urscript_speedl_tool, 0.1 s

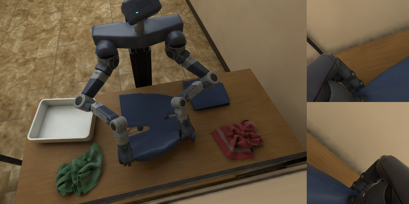R -138 942 175, 1 98 -18, 27 -18 -95, 0, tips 16 34 125, 22 49 125, 5 49 126, -12 47 122, -28 49 109. L 164 984 314, -7 97 -23, -52 16 84, 0, tips 15 -32 123, 21 -47 125, 4 -46 125, -12 -47 121, -27 -49 110. Base. Camera 1079, -1 86 50, 100 1 0

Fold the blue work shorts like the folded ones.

speedl(in_tool([0.003, -0.051, -0.117, -0.15, 0.05, 0.00]), a=5) # right
rq_move(255) # right
set_thumb([0.000, 0.000, 0.000]) # right
set_index([0.000, 0.000, 0.000]) # right
set_middle([0.000, 0.000, 0.000]) # right
set_ring([0.000, 0.000, 0.000]) # right
set_little([0.000, 0.000, 0.000]) # right
speedl(in_tool([-0.001, 0.028, -0.078, 0.18, 0.22, 0.11]), a=5) # left
rq_move(255) # left
set_thumb([0.000, 0.000, 0.000]) # left
set_index([0.000, 0.000, 0.000]) # left
set_middle([0.000, 0.000, 0.000]) # left
set_ring([0.000, 0.000, 0.000]) # left
set_little([0.000, 0.000, 0.000]) # left
set_base([0.000, 0.000, 0.00])
